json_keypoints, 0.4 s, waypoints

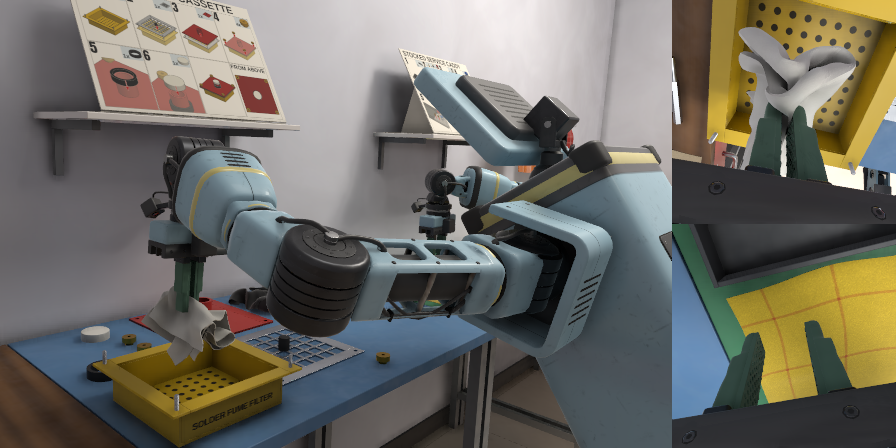R 543 -285 103, -1 -1 -100, 0 -100 1, 34. L 452 552 164, 0 7 -100, -1 -100 -7, 6. Base. Camera -237 998 410, 66 -74 -15, -74 -67 4
{"right": {"points": [544.1, -283.8, 222.7, 543.2, -257.9, 102.5, 543.3, -311.8, 103.0]}, "left": {"points": [451.5, 543.3, 283.3, 451.7, 538.5, 162.6, 451.9, 564.6, 164.4]}, "base": [0.0, 0.0, 0.000]}

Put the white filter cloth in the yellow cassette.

{"right": {"points": [544.1, -283.8, 222.7, 543.3, -257.9, 102.5, 543.4, -311.8, 102.9]}, "left": {"points": [449.9, 557.8, 253.5, 449.6, 565.4, 133.1, 449.9, 590.9, 137.4]}, "base": [-0.2, 0.2, 0.000]}
